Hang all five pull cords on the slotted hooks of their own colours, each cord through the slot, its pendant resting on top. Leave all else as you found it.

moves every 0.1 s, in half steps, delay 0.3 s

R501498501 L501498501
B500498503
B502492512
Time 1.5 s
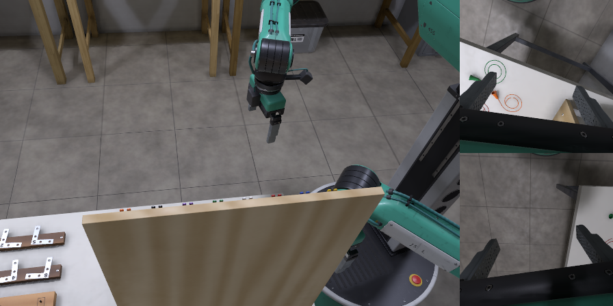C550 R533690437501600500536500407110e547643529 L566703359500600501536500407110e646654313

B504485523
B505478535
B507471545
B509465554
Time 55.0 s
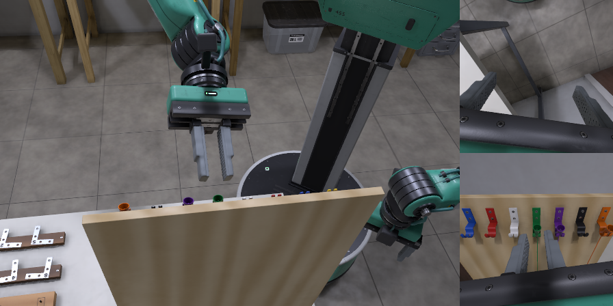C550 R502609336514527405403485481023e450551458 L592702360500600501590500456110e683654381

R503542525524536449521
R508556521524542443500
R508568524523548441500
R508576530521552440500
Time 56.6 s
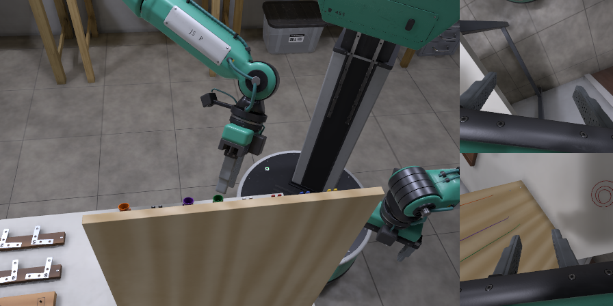C550 R508667370476581446541559570044e448591451 L592703360500600501590500456110e683655381

R517582543503580462500e519574512
R515580539503580465500
R516578535505580466500
R513578532505582469500
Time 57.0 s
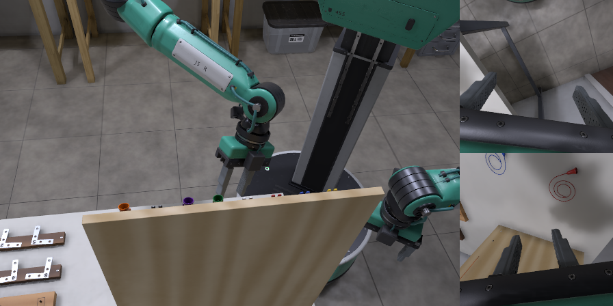C550 R512685380477590464588535531044e452609452 L592702360500600501590500456110e683654381

R511576527505584472500e523562519
R509568520505580474500e522552518
R507554515505572477500e522546518
R506542514505558483500e517536517
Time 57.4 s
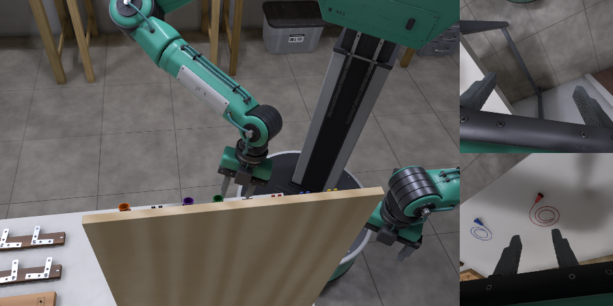C550 R515703387483597482595511471044e457625457 L592703360500600501590500456110e683654381

R504528510503542489500e513524510
R503514506501524493500
R501506501500512497500
hold
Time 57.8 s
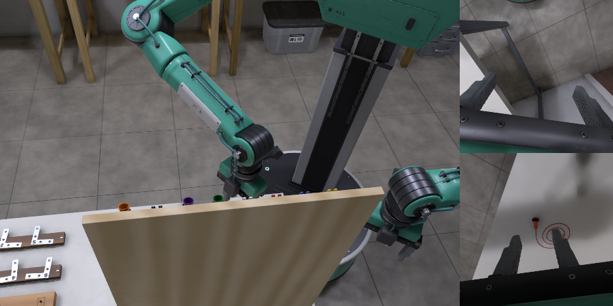C550 R517715390491599493570501429044e461636461 L592702360500600501590500456110e683654381

R501498501500500500500
hold
hold
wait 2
R499498501
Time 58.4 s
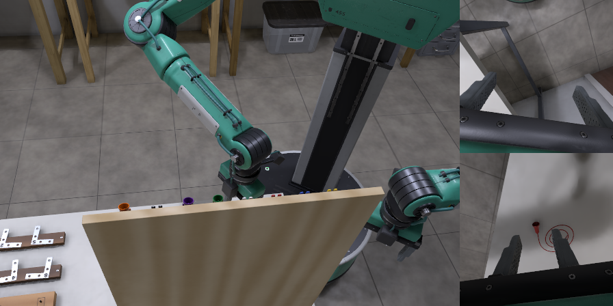C550 R517716390493600494563500423044e462637462 L592703360500600501590500456110e683654381

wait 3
R499504501500500500497
R499512501
R499528501500500500489
R499542501500500500490
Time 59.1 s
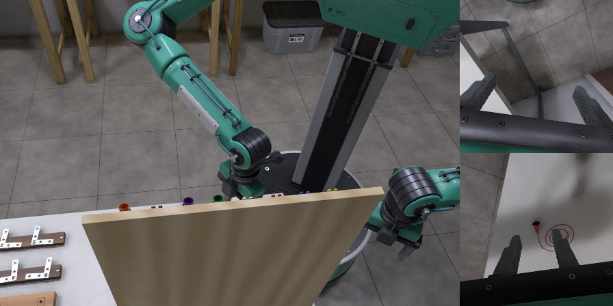C550 R517716390493600494564500423044e462637462 L592702360500600501590500456110e683654381

R500548503
R500546503
R500532503
R500516503
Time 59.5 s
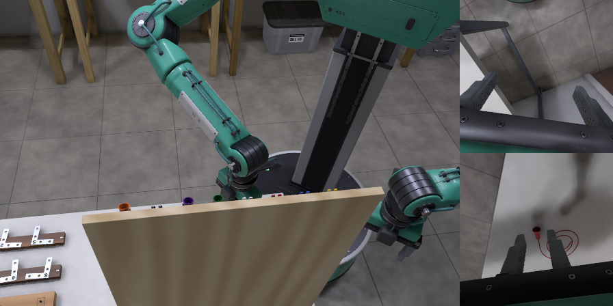C550 R516724390493600495563500423031e464640462 L592702360500600501590500456110e683654381

R501506501
hold
R501500501500500500479
hold
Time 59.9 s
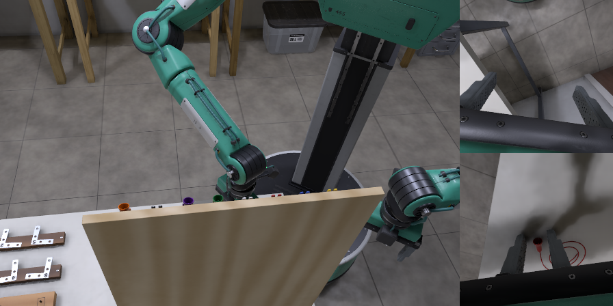C550 R516730390493600495563500423030e466643462 L592702360500600501590500456110e683654381

hold
hold
hold
R499500501500500500496
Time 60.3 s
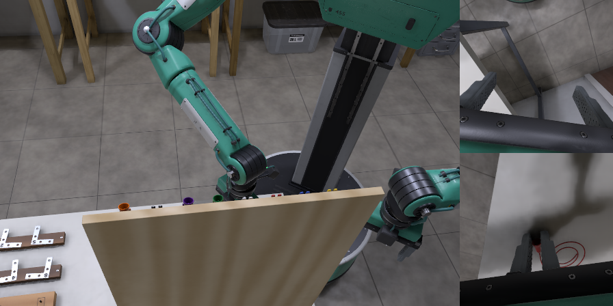C550 R517730390493600495564500423013e466643462 L593703360500600501590500456110e683654381

hold
R499500501499502501504
hold
R500500503500500500500
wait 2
R500498503
R500494503500498500500
R500484500499494501500
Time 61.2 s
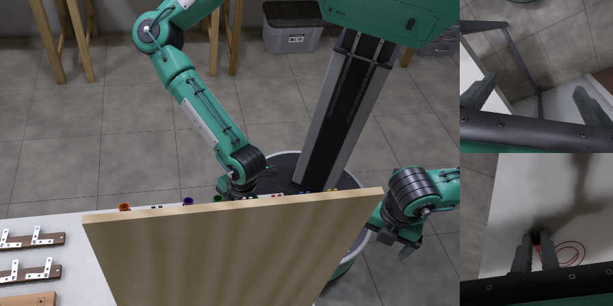C550 R517730390493600494563500422013e466643462 L593703360500600501590500456110e683654381

R500474500497486506500e488482492
R501458501496468510500
R500444500493452516500
R499430499492438523500
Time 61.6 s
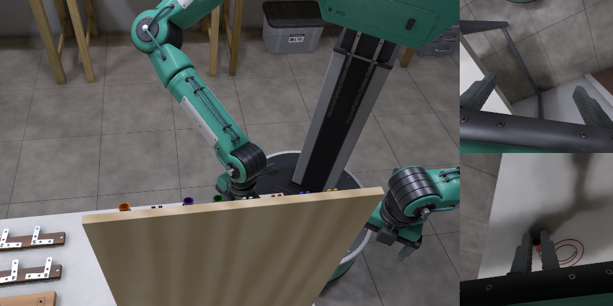C550 R516728390492600494566500425013e466642462 L592703360500600501590500456110e683654381

R500420497492426528500e471444478
R500414494494420533500e473438474
R500410489494418536500e475436474
R501410484494420536500e480432472
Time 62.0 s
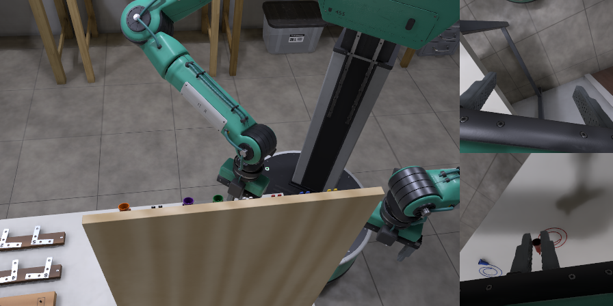C550 R516715389483597483590508457013e461635460 L592702360500600501590500456110e683654381

R502410480494422538500e481430471
R501410476495424543500e485428469
R501408473494424544500e488424472
R503410467493426545500e492422473
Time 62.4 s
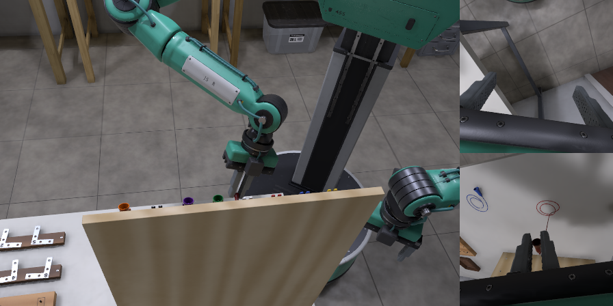C550 R516695386475590463593533516013e455620455 L592702360500600501590500456110e683654381

R503410465493430548500e494420475
R505406463491432553500e495414476
R505408463490432554500
R505408460489436555500
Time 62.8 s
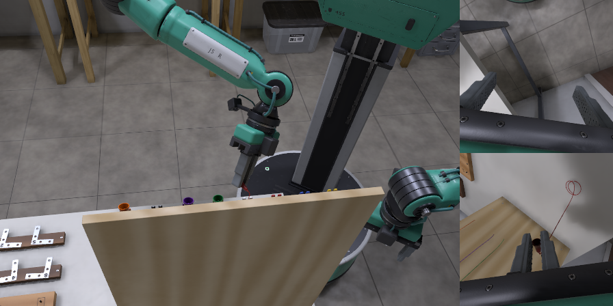C550 R516675379473578443553561558013e452603449 L592702360500600501590500456110e683654381

R505408460487438557500e501410493
R508408460487442557500e506406494
R508408457484446560500
R509408453483448561500e502442510
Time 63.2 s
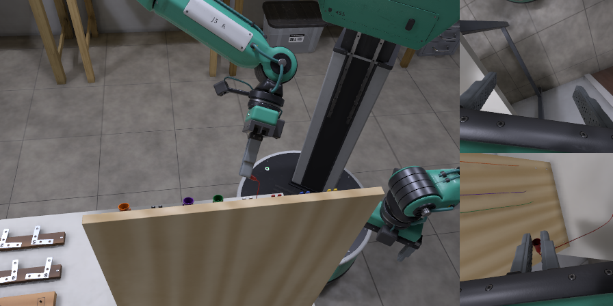C550 R517655371478561424490576564013e451584445 L592702360500600501590500456110e683654381

R509406450480450561500e495454520
R506410450477454561500e493470521
R507410449473458563500e502466513
R509416450472460561500e499478513
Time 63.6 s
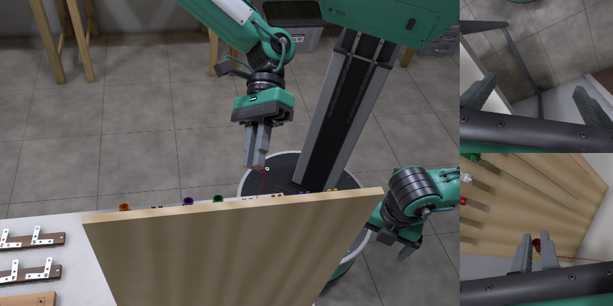C550 R519635360489543411434564539013e452567446 L593702360500600501590501456110e683654381

R509424453470464560500e497488511
R508438463472472553500e503486503
R506452470476478543500e506488497
R505468477482486530500e503496494
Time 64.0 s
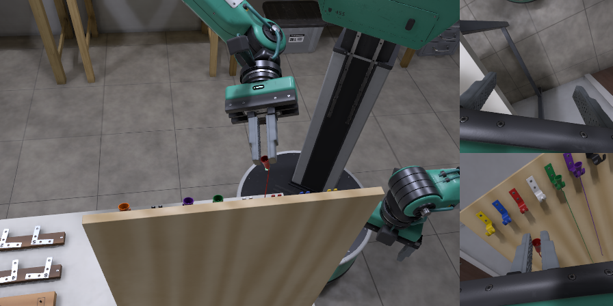C550 R520616348504522403404528502013e452559449 L592702360500600501590500456110e683654381

R504482487489492517500e503500494
R503492494495496509500
R501496499
hold
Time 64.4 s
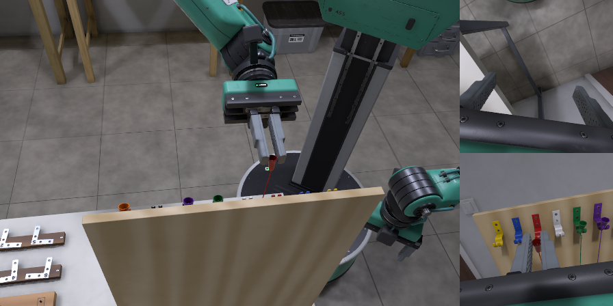C550 R522607341514508401401498486013e452556449 L592702360500600501590500456110e683654381

hold
hold
hold
R503496494
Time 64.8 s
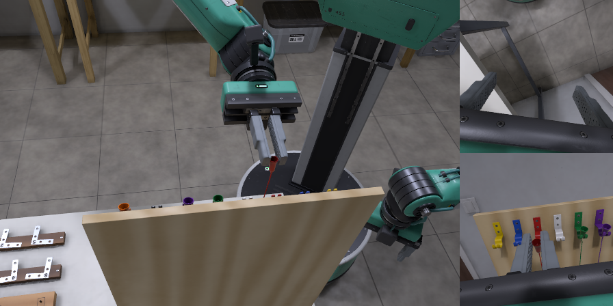C550 R522606341515507401401495484013e453556449 L592702360500600501590500456110e683654381

R503494486
R504494479
R505492477
R504492479
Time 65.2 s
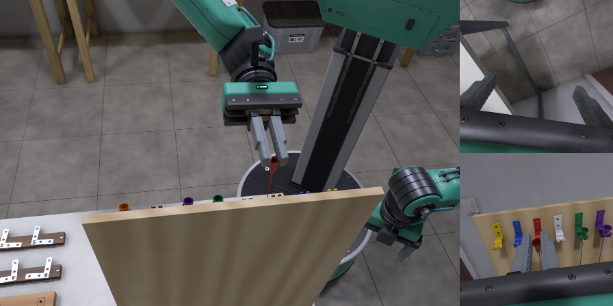C550 R522606339515507401401496484013e453556449 L592702360500600501590500456110e683654381

R503494486
R503496489
R503498489
R503500489
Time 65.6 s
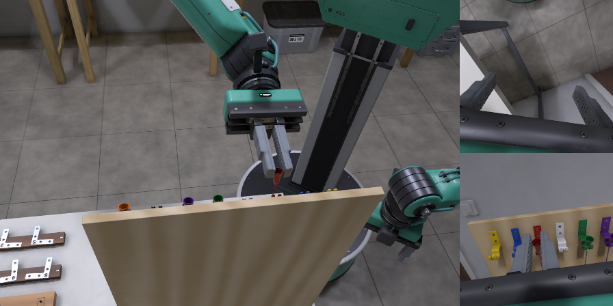C550 R523605334515507401401496484013e455555445 L592703360500600501590500456110e683654381

R503502491
R503508494
R501512499
R500512500
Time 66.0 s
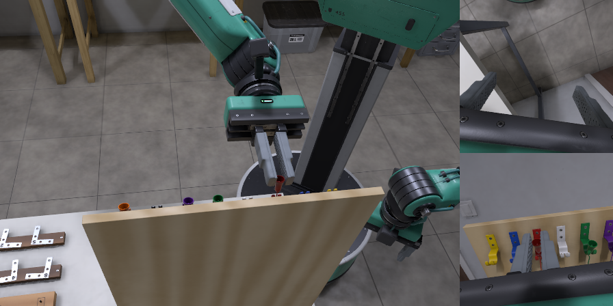C550 R523605331515507401401496485013e456556443 L592702360500600501590500456110e683654381

R500510500
R501508501
R501506501
R500504503
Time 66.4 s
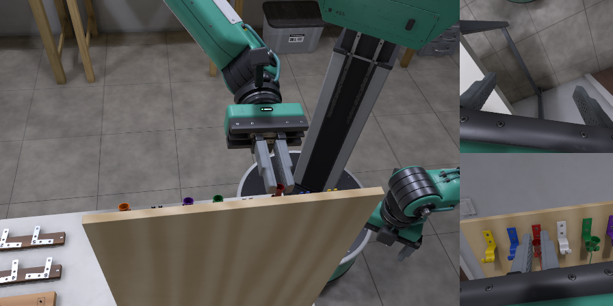C550 R523608330515507401401496484013e456558442 L592703360500600501590500456110e683654381

hold
hold
hold
hold
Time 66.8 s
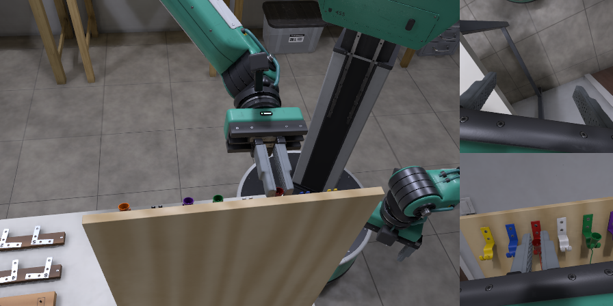C550 R523609330515507401401496485013e456559441 L593703360500600501590500456110e683654381

R502498504
hold
hold
hold
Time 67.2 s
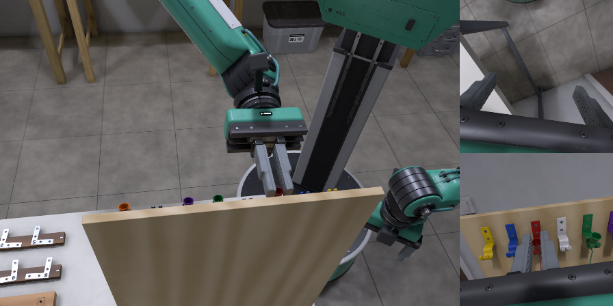C550 R523609330515507401401496485013e456559441 L593703360500600501590500456110e683654381

R500498506
hold
hold
R502498504
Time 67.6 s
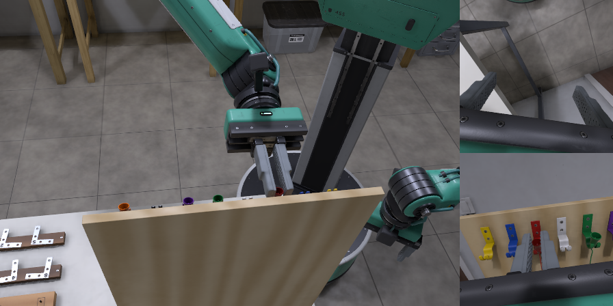C550 R523609330515507401401496485013e456559441 L592703360500600501590500456110e683654381

hold
hold
hold
R502498504500500500510
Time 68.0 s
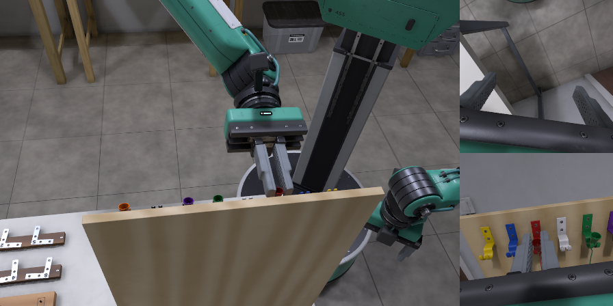C550 R523609330515507401401496485013e456559441 L592703360500600501590500456110e683654381

hold
hold
hold
hold
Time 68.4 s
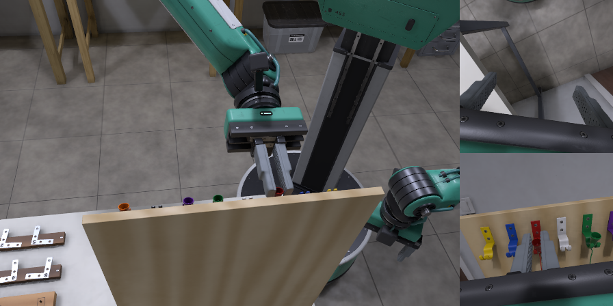C550 R523609330515507401401496485013e456559441 L592703360500600501590500456110e683654381

hold
hold
hold
hold
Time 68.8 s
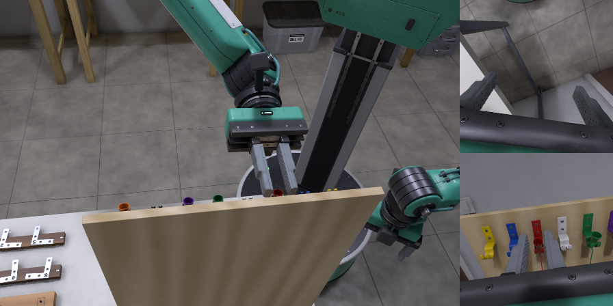C550 R523610330515507401401496485023e456559441 L593702360500600501590500456110e683654381

hold
hold
hold
R500496508
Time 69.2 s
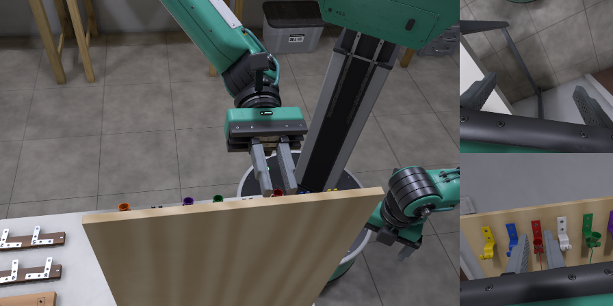C550 R523610330515507401401496485023e456559441 L592703360500600501590500456110e683654381

R498496520
R494496541e485494524
R493496562501500496500e478494537
R489500572508500486500e473494552
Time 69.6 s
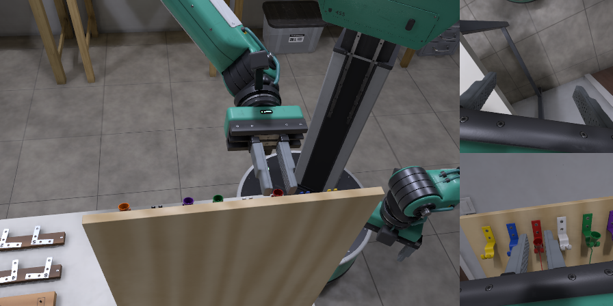C550 R523609331515507401401496485023e456559442 L593703360500600501590500456110e683654381

R486510570518502473504e472502556
R481530551530508454500e474514547
R480552533538514440521e478522534
R472576526542518433500e482532527
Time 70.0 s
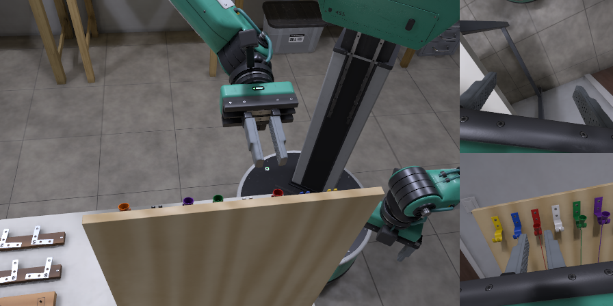C550 R521610344515511402401504485023e451558450 L593703361500600501590500456110e683654381

R465592531545524430500
R456600538547530431500
R447604544547536434500
R443604548545540435500
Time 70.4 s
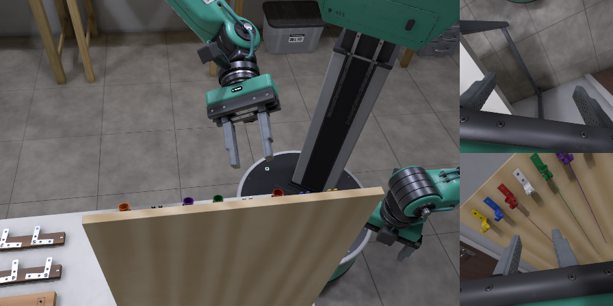C550 R515624352514533407414551505044e446562459 L592703360500600501590500456110e683655381

R442604549545544438500
R442604549544550442500e493514516
R440604551543554447500e493520516
R440604551544558451500e493534516
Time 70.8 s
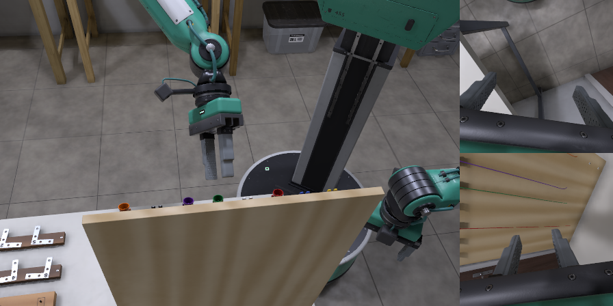C550 R505644360513555418450575543044e442571468 L592702361500600501590500456110e683655381

R442604552543562455500e493548513
R442602552542566459500e497546509
R442604552542568462500e503536491
R449602548542570468500
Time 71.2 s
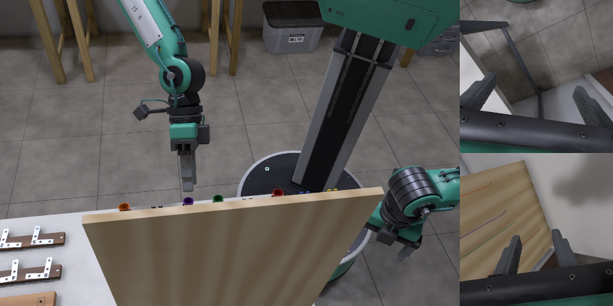C550 R489671372510578438514560579044e440578473 L592702361500600501590500456110e683654381

R456602543540574472500
R464596535539576479500
R470590529536574485500e520546450
R479572522531566491500e520536453
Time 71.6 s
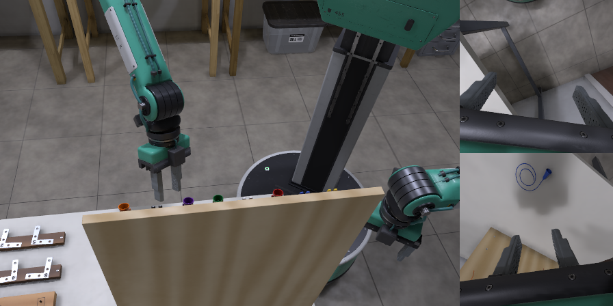C550 R477695383506592462568524569044e440587472 L592702361500600501590500456110e683655381

R489552514524552495500e519530460
R495528509516532498500
R497512506508516500500
R500502503503506500500
